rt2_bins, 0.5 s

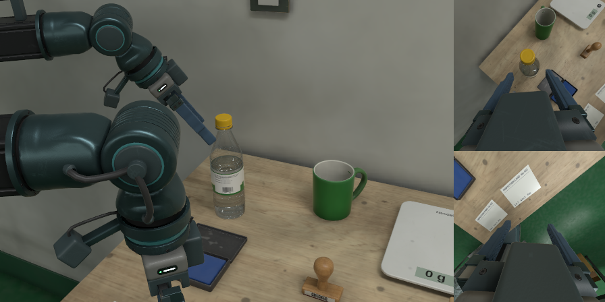R 644 -343 165, 0 0 -100, 0 -100 0, 80. L 787 46 203, 54 0 -84, 0 -100 0, 70. Camera 614 -723 610, 23 83 -50, 95 -30 -6

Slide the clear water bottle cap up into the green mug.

0 128 128 128 128 128 128 0 161 128 127 128 129 128 159
